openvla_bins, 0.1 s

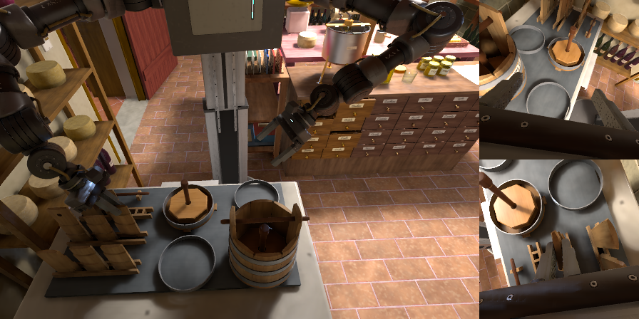R -337 135 715, 49 64 59, -6 70 -71, 11. L 84 -33 774, -72 62 29, -30 -66 69, 110. Base. Camera 774, -1 -71 -70

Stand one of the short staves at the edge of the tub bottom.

129 126 127 127 139 138 0 128 128 128 128 128 128 255 128 128 128
